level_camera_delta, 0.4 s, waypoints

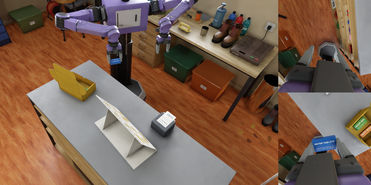R -116 992 1170, 4 99 -14, -95 0 -32, 73. L 231 979 1289, 5 99 -13, -95 0 -33, 71. Base. Camera 2065, 4 75 66, 100 -6 0

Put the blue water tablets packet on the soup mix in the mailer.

R500500500500500500498 L499499500 B508499357
